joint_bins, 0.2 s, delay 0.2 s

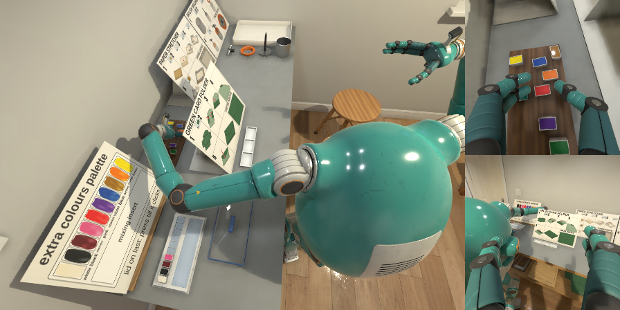R joints 36 56 39 129 139 -77 64, 293 -198 388, 3 99 -11, 99 -1 12, 126, tips 0 -75 146, 12 74 147, -12 74 147. L joints 10 72 22 77 95 -64 37, 492 607 49, 60 -22 -76, -49 -86 -13, 37, tips 0 28 145, 12 -26 146, -12 -27 146. Torso joints 431. Base. Camera -211 409 847, 54 -5 -84, -19 -98 -7

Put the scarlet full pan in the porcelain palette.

128 128 128 128 128 128 128 255 128 128 128 128 128 128 128 128 128 123 127 130 133 126 131 132 76 128 128 128 128 128 128 128 128 128 128 128 128 128
